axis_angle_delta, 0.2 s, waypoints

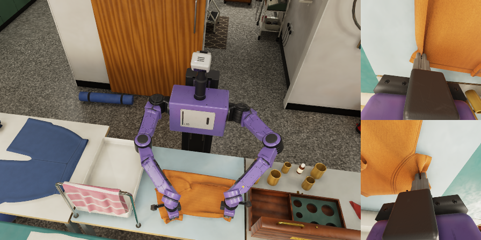R 631 -68 815, 1 0 -100, 89 45 1, 4. L 578 218 815, 0 0 -100, -100 6 0, 2. Base. Camera 1224 47 2215, -67 -9 -73, -14 99 1

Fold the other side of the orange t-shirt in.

right position: 0.0 0.0 0.2; rotation: -0.99 0.11 0.00 1.1
left position: 0.0 0.0 0.1; rotation: -0.37 0.44 0.81 0.1; gripper: 0.3
base: 0.0 0.0 0.0
